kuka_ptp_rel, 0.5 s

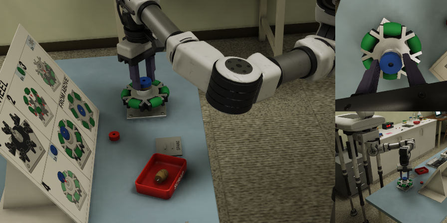R joints -44 97 78 108 80 99 159, 701 -83 85, 0 0 -100, 70 72 0, 41. Torso joints 493. Base. Camera 644 1114 810, 0 -82 -57, -100 4 -6

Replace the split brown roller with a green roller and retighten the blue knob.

PTP_REL {A1 -0.37, A2 1.83, A3 1.28, A4 0.04, A5 -1.27, A6 -1.85, A7 -27.23}
GRIP(43.7)
